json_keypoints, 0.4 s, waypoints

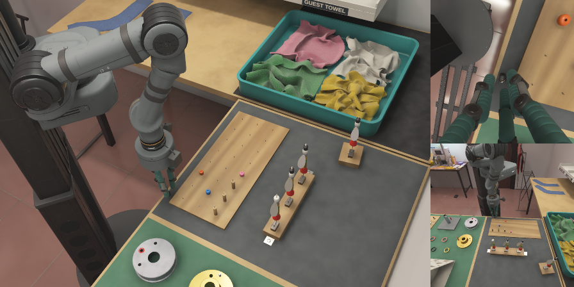R 207 -179 836, 0 0 -100, 98 19 0, 21. Base. Camera 185 -996 1908, 14 64 -75, 95 -31 -9
{"arm": {"points": [207.2, -179.0, 955.6, 186.9, -183.2, 835.6, 227.6, -175.4, 835.6]}, "base": [0.0, 0.0, 0.000]}

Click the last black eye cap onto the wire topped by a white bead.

{"arm": {"points": [205.2, -176.3, 933.0, 184.8, -180.5, 813.0, 225.6, -172.7, 813.0]}, "base": [-0.2, -0.2, 0.000]}
